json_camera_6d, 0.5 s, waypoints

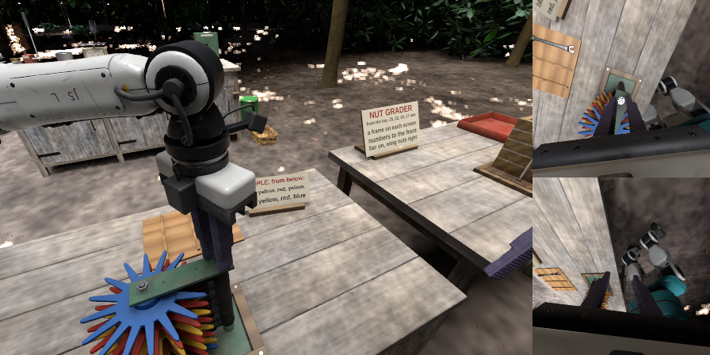R 300 134 287, -49 77 41, 18 54 -82, 50. L -75 121 379, 0 83 55, 79 34 -51, 21. Base. Camera 533, 0 -83 -55
{"right": {"position": [0.300, 0.134, 0.287], "rotation": [0.854, 0.330, 0.403, 0.178, 0.543, -0.821], "gripper": 0.050}, "left": {"position": [-0.075, 0.121, 0.379], "rotation": [0.610, -0.437, 0.661, 0.792, 0.336, -0.509], "gripper": 0.021}, "base": [0.000, 0.000, 0.000]}

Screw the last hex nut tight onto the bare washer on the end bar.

{"right": {"position": [0.300, 0.134, 0.287], "rotation": [0.854, 0.330, 0.403, 0.177, 0.543, -0.821], "gripper": 0.050}, "left": {"position": [-0.076, 0.121, 0.379], "rotation": [0.697, -0.393, 0.599, 0.717, 0.384, -0.582], "gripper": 0.000}, "base": [0.000, 0.000, 0.000]}
